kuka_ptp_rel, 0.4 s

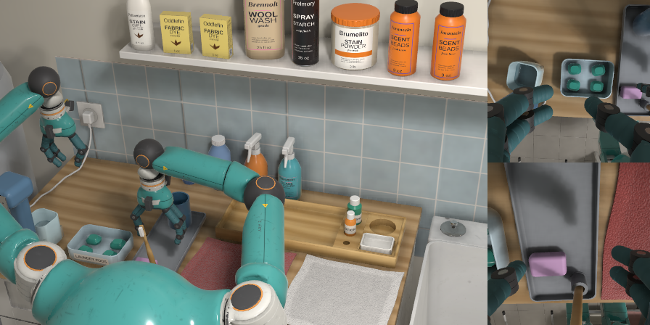R joints 122 18 -67 79 -83 99 -4, 426 132 97, -1 -1 -100, 4 -100 1, 86, tips 0 -52 146, 12 51 147, -12 50 147. L joints 122 96 -58 101 -70 114 -50, 436 363 274, 15 1 -99, 0 -100 -1, 31, tips 0 25 145, 12 -23 146, -12 -24 147. Torso joints 408. Base. Camera -925 -591 1258, 79 29 -54, 31 -95 -5

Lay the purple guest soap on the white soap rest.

R: PTP_REL {A1 -0.32, A2 -4.42, A3 -1.15, A4 1.22, A5 -1.10, A6 -2.26, A7 4.58}
R: GRIP(86.0)
L: GRIP(31.7)
